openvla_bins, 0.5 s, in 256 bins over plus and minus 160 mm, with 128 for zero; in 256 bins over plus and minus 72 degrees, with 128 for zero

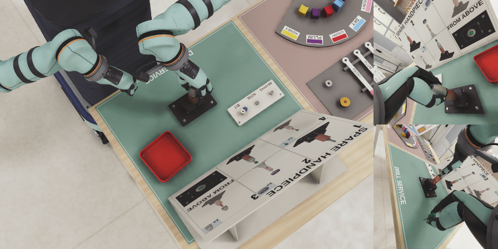R -150 -85 1237, 4 31 95, 93 33 -15, 2, tips 13 29 104, 13 49 105, 6 38 53. L 16 -83 1207, -1 30 95, -91 -39 12, 17, tips 12 -24 104, 20 -55 105, 5 -54 104. Base. Camera 1234, 1 -30 -95

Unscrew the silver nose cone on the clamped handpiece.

128 128 128 128 128 128 0 128 128 128 128 128 128 128 128 128 128 128 128 128 128 128 77 124 144 132 129 117 130 128 119 130 128 128 128
